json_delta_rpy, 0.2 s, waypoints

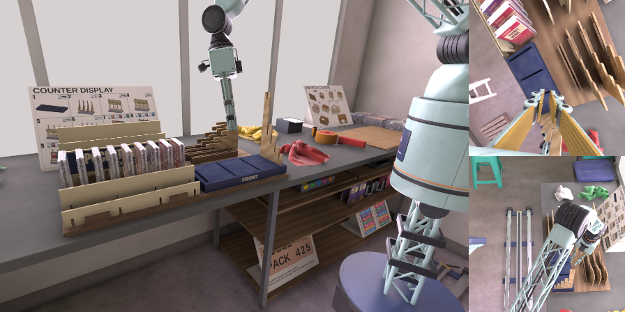R 696 349 169, -26 11 -96, 41 -89 -21, 15. Base. Camera 306 1095 354, 42 -84 -34, -89 -46 4

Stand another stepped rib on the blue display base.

{"arm": {"position": {"x": 23.5, "y": -3.1, "z": -9.0}, "rotation": {"roll": -3.4, "pitch": 2.7, "yaw": 8.4}}, "base": {"forward": 0.2, "left": -0.1, "turn_left": 0.0}}
